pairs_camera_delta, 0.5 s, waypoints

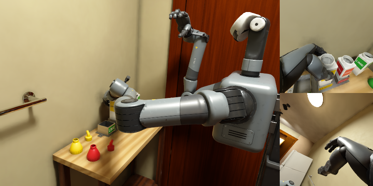R 178 -304 877, -49 52 -70, -23 -85 -47, 68, tips 17 4 124, 27 89 125, 6 89 125, -16 89 121. L -136 50 1120, 27 55 79, 89 17 -42, 53, tips 17 -11 124, 27 -81 125, 6 -81 125, -16 -81 121. Base. Camera 521, 4 -96 -28

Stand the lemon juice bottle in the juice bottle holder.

R: position x=+0 y=+0 z=+0 grip=+1 thumb thumb_x=+0 thumb_y=+0 thumb_z=+0 index index_x=+0 index_y=-1 index_z=+0 middle middle_x=+0 middle_y=+0 middle_z=+0 ring ring_x=+0 ring_y=+0 ring_z=+0 | L: position x=-1 y=+30 z=+10 grip=-10 thumb thumb_x=+0 thumb_y=-4 thumb_z=+0 index index_x=+0 index_y=+2 index_z=+0 middle middle_x=+0 middle_y=+2 middle_z=+0 ring ring_x=+0 ring_y=+1 ring_z=+0 | base forward=+0 left=+0 turn_left=+0.0
